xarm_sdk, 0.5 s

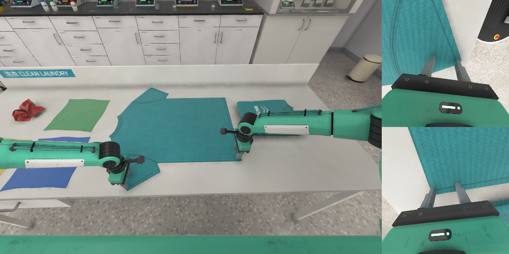R 565 -231 823, 0 0 -100, 100 2 0, 52. L 422 280 822, 0 0 -100, -100 -1 0, 52. Base. Head 0 49. Camera 134 1 1505, 66 0 -75, 0 -100 0
right.set_servo_cartesian([565.1, -231.3, 823.1, 179.9, -0.1, 90.9])
right.set_gripper_position(400)
left.set_servo_cartesian([422.2, 280.4, 821.7, 180.0, -0.1, -89.6])
left.set_gripper_position(400)
base.move(0.0, 0.0, 0.0)
head.move(0.0, 48.7)

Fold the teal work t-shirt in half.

right.set_servo_cartesian([565.7, -232.0, 816.3, 179.8, -0.1, 90.9])
left.set_servo_cartesian([421.8, 280.1, 815.3, 180.0, -0.1, -89.6])
base.move(0.0, -0.1, 0.0)
